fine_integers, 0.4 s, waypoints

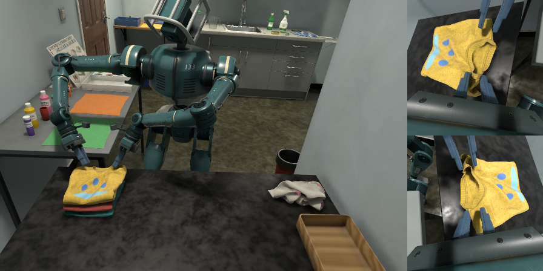R 403 -312 825, 29 56 -78, 86 19 46, 23. L 382 -184 823, 50 -36 -78, -86 -20 -46, 25. Base. Camera 1224 261 1540, -85 -9 -52, -15 99 8
40349,-31153,82545,-16576,-23602,-10097,2337,38153,-18435,82279,-21607,19386,-10052,2499,0,0,0

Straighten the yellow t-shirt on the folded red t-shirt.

40462,-31886,85887,-17000,-23522,-8478,3438,37635,-17813,85663,-22688,19582,-8891,3399,-6,22,3
